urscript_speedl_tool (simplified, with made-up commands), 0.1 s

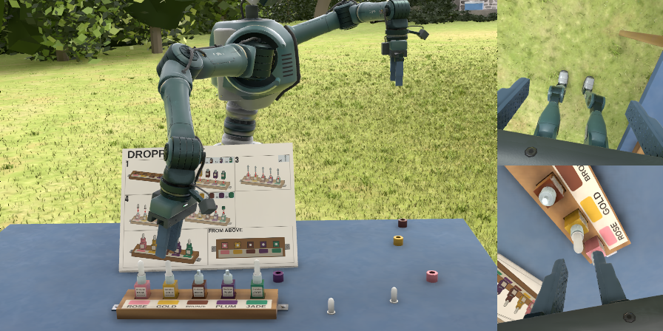R -188 484 1219, -24 96 11, -43 0 -90, 30. L 443 262 1974, 0 100 0, -8 0 -100, 110. Base. Camera 612, -1 25 97, 100 4 0

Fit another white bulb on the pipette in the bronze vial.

right: speedl(in_tool([0.091, -0.026, -0.136, 0.05, 0.16, 0.31]), a=5)
right: rq_move(184)
left: speedl(in_tool([0.000, 0.000, 0.000, 0.00, 0.00, 0.00]), a=5)
left: rq_move(0)
set_base([0.000, 0.000, 0.00])
